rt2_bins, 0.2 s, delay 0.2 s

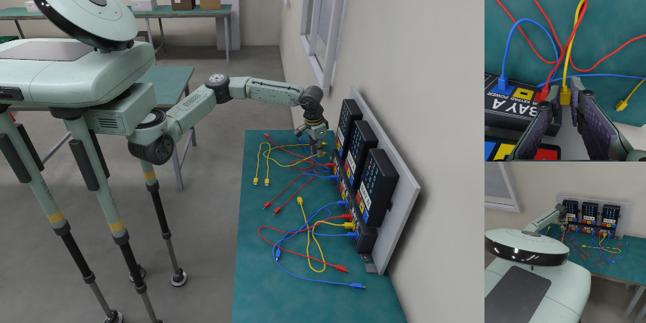R 790 265 86, 22 11 -97, -43 90 1, 15. Base. Camera 673 -767 777, -15 79 -59, 99 17 -2

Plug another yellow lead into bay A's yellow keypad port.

0 134 118 115 128 127 114 255 128 128 128
